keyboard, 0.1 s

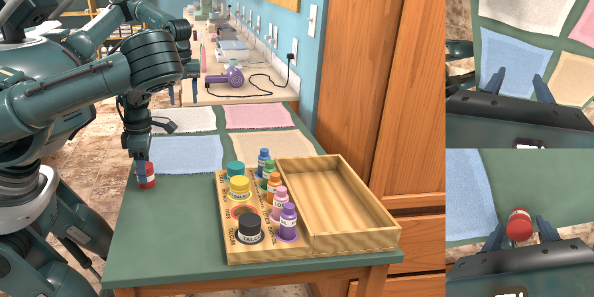R -218 481 824, -1 100 0, 10 0 -100, 67. L -130 368 1074, 0 100 0, 100 0 10, 58. Base. Camera 522, -1 45 89, 100 2 0

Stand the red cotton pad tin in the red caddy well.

R> x4
